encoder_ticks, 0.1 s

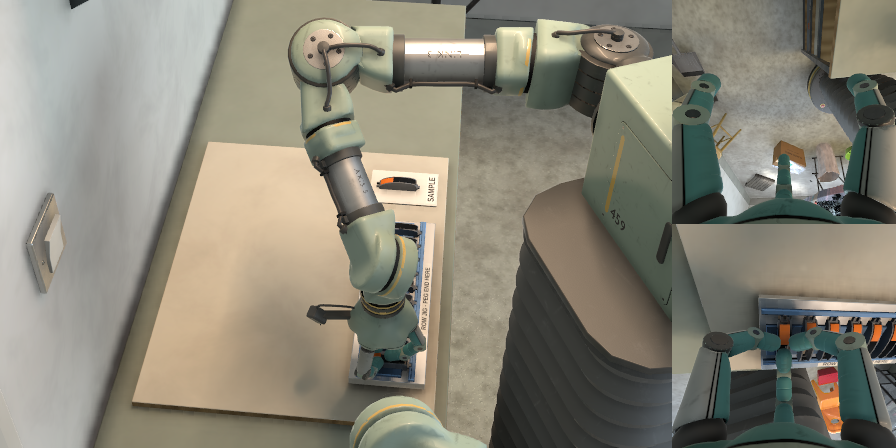R joints 94 26 -127 119 -123 76 33, 371 -146 864, -6 -12 -99, -76 -64 12, 9, tips 0 -13 133, 12 8 133, -9 5 131. L joints 106 48 -97 93 -117 115 -83, 522 294 1105, 0 0 -100, 0 -100 0, 142, tips 0 82 147, 71 -41 147, -71 -41 147. Torso joints 425. Base. Camera 722 750 2113, -21 -67 -71, -95 31 -1
3114,2342,608,3407,652,2913,2425,9,0,-13,133,12,8,133,-9,5,131,3253,2590,941,3102,712,3358,1099,142,0,82,147,71,-41,147,-71,-41,147,425,0,0,2048

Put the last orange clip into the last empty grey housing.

3104,2395,618,3443,605,2870,2446,6,0,-12,131,11,5,132,-9,5,131,3253,2590,941,3102,712,3357,1098,142,0,82,147,71,-41,147,-71,-41,147,425,0,0,2048
